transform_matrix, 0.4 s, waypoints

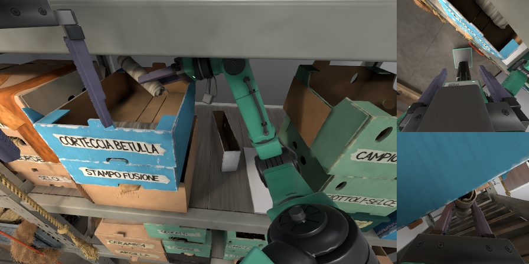R 534 -225 1421, 70 65 -31, -43 72 55, 38. L 330 -29 1472, 0 0 -100, 0 -100 0, 80. Camera 120 -57 1582, 61 -50 -62, -64 -77 0
right matrix: -0.575 -0.428 0.697 0.534 0.249 0.720 0.648 -0.225 -0.779 0.546 -0.307 1.421; gripper: 0.038
left matrix: 1.000 0.000 -0.003 0.330 0.000 -1.000 0.001 -0.029 -0.003 -0.001 -1.000 1.472; gripper: 0.080

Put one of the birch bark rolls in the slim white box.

right matrix: -0.574 -0.313 0.757 0.527 0.505 0.592 0.628 -0.256 -0.644 0.743 -0.182 1.441; gripper: 0.032
left matrix: 1.000 0.000 -0.001 0.330 0.000 -1.000 0.001 -0.029 -0.001 -0.001 -1.000 1.472
